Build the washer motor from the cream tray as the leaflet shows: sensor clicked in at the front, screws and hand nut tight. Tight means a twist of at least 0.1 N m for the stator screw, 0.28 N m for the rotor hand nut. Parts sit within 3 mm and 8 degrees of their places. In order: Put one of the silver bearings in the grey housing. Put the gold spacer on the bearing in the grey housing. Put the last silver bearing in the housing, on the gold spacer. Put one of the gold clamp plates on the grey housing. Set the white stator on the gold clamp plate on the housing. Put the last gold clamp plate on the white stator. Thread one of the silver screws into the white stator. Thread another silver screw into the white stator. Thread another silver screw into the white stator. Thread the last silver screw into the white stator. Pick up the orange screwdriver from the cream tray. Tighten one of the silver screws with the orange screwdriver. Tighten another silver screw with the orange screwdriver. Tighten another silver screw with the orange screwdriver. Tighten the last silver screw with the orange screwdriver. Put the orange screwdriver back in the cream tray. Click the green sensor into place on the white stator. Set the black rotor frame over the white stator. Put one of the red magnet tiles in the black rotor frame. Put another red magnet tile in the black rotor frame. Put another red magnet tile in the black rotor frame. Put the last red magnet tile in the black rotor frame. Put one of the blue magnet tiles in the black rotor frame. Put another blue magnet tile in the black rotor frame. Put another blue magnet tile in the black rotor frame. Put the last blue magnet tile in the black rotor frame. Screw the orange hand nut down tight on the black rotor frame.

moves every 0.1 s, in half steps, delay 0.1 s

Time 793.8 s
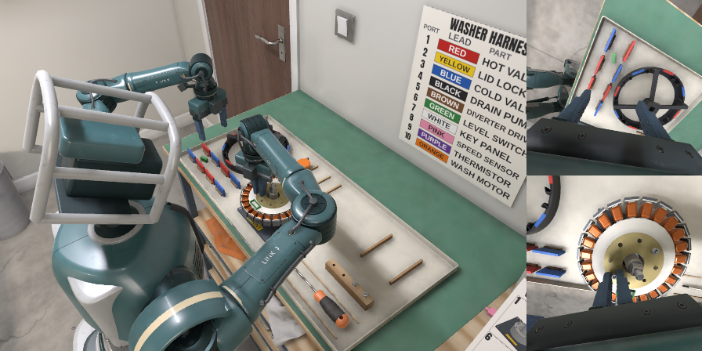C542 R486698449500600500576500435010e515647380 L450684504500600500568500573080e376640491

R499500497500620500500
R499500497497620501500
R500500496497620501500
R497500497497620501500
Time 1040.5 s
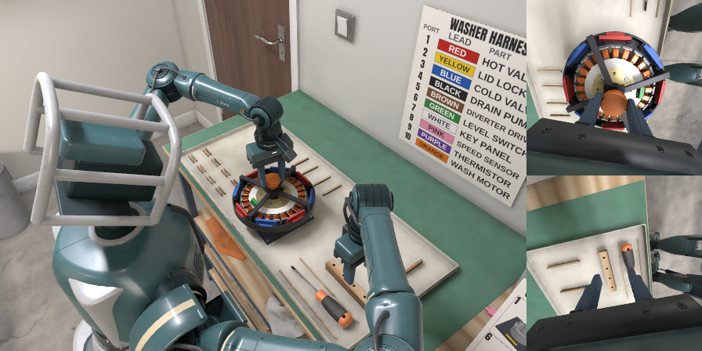C542 R538683370500600500417500444046e530626296 L494686446501600500403501474042e429628485

L498502504498614499500
L498502504498616499500e499516506
L498502504498614499500
L500502504498614499500
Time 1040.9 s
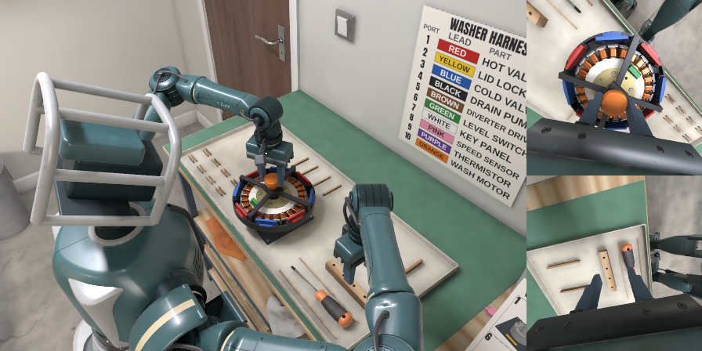C542 R538683370500600500417500444046e530626296 L494686446500600499416501555042e430632486

L500502504498614499500
L500502504498616499500e503516503
L501502503498608499500
L501502503498568499500
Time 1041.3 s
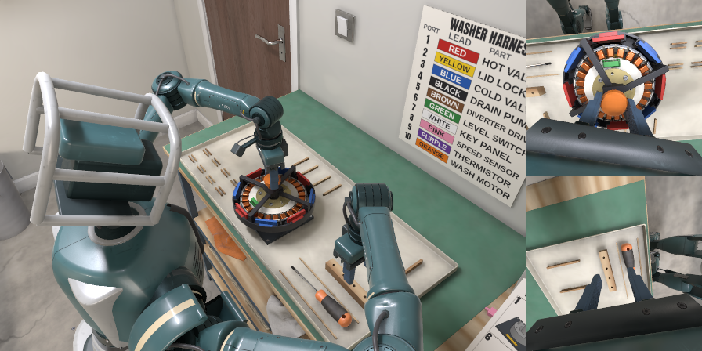C542 R538683370500600500417500444046e530626296 L493686446500600500486500599042e430635487

hold
hold
hold
L501502503498500499511
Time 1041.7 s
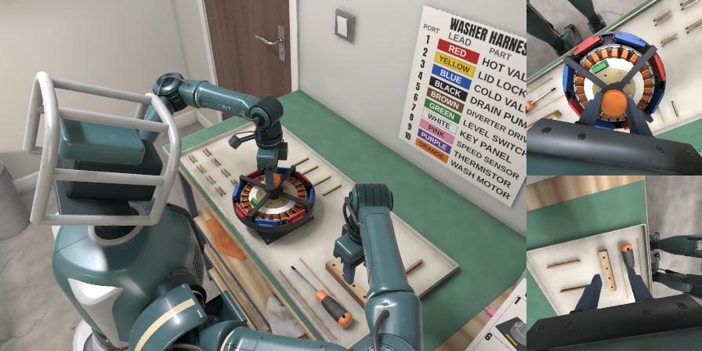C542 R538683370500600500417500444046e530626296 L493686446500600500516500599042e431636487

hold
hold
L501500498
L501500498500474500500
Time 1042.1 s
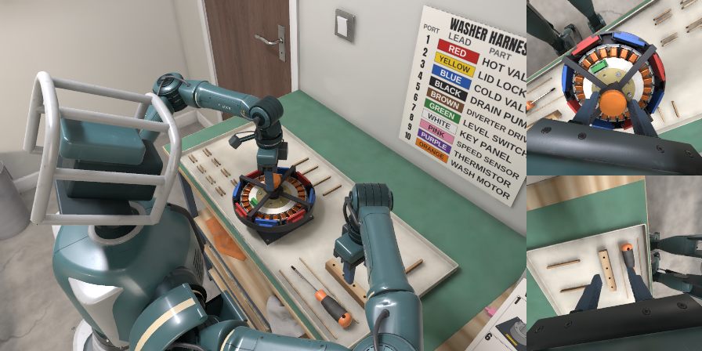C542 R538683370500600500417500444046e530626296 L494686447500600499516501599053e430637488

L501500498500428500500e497484497
L500500500500396500500
L502500501499386502500
L502500501499384502500
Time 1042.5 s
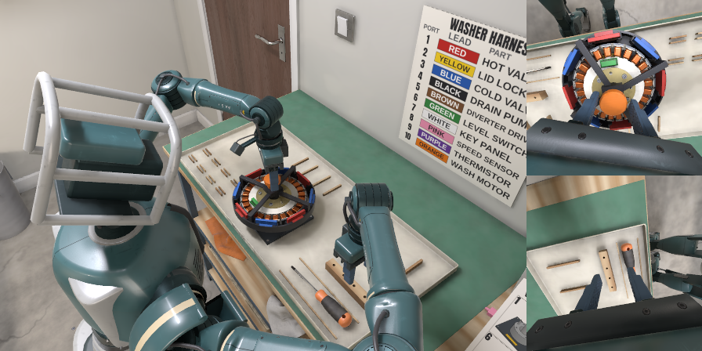C542 R538683370500600500417500444046e530626296 L494686446501600499472501596053e430634487

L502500501502384501500e498482495
L500500500502384501500
L500500500499384502500
L500500500500384500500e495480496
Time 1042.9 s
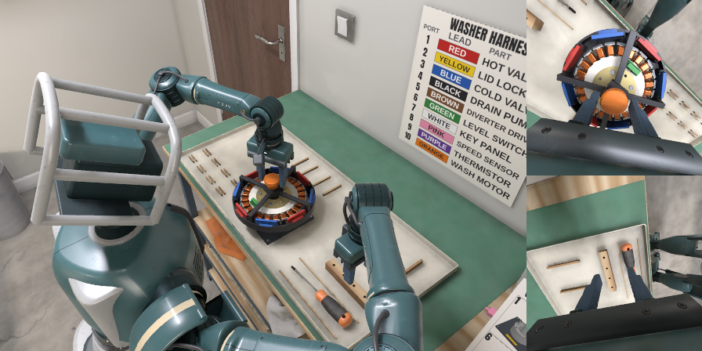C542 R538683370500600500417500444046e530626296 L494686447500600500409500542053e430631486

L499500502500384500500
L499500502500384500500
L500502500499384502500e497480492
L500500500499384502500
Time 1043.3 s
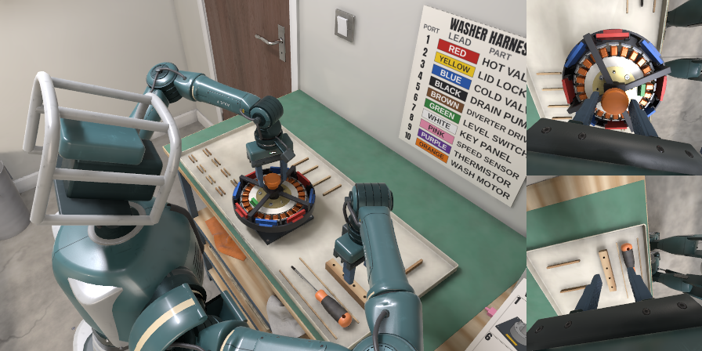C542 R538683370500600500417500444046e530626296 L494686447500600499409500459053e429628485

L500498500500382500500
L498500499502384501500e498476490
L498500499502384501500
L500500500499384502500
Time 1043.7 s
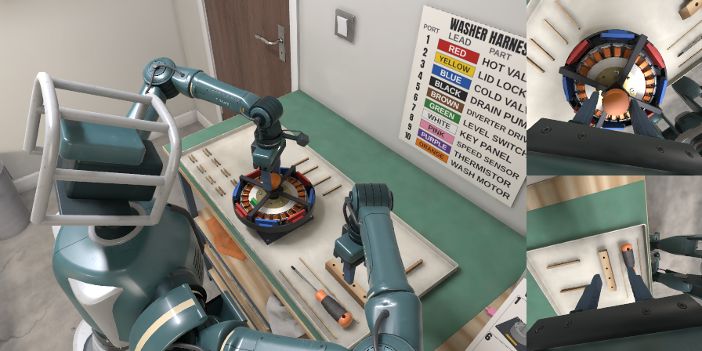C542 R538683370500600500417500444046e530626296 L494686447500600500471500404053e428623483

L500500500500384500500e498476488
L500500500500384500500
L501500498500384500500
L501502498499384502500e499474482
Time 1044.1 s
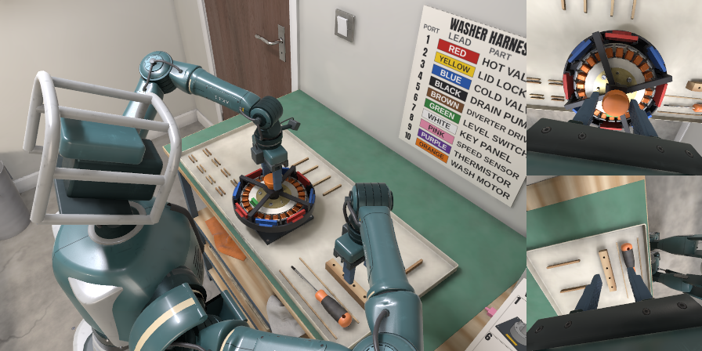C542 R538683370500600500417500444046e530625296 L494686447500600500553500415053e428618481

L500500500499384502500
L500498500500382500500
L500500500500384500500
L500500500499384502500e501468477
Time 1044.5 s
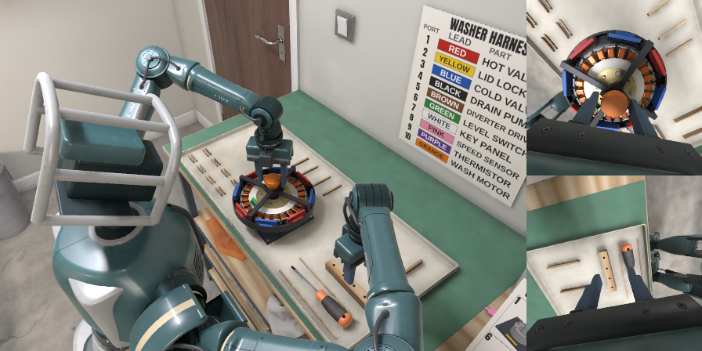C542 R538683370500600500417500444046e530626296 L494686447500600499599500485053e427613478

L501500498499384502500
L501500498500408500500
L500500500500454500500
hold
